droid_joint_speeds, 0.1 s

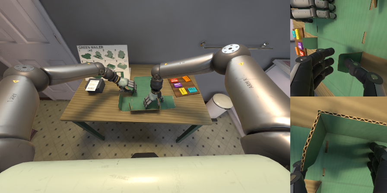R joints 95 15 -122 88 -59 6 57, 535 -81 818, 0 0 -100, -28 96 0, 126, tips 0 -73 145, 23 71 146, 0 71 146, -23 71 147. L joints 87 31 -116 71 -30 35 56, 634 79 865, 0 -67 -74, -3 74 -67, 21, tips 0 22 146, 23 -18 147, 0 -17 146, -23 -18 146. Torso joints 741. Base. Camera 125 -1 1459, 60 -2 -80, -3 -100 0

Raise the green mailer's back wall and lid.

[0.00, -0.01, 0.00, 0.00, -0.01, 0.00, 0.01, 0.11, 0.000, 0.000, 0.000, 0.000, 0.000, 0.000, 0.000, -0.011, -0.001, 0.000, -0.014, -0.008, 0.32, -0.58, -0.45, -0.45, -0.68, 0.19, -0.03, 0.83, 0.000, -0.024, -0.012, 0.000, 0.000, 0.000, 0.000, 0.000, 0.000, 0.000, 0.000, 0.000, 0.000, 0.000, 0.000, 0.00]
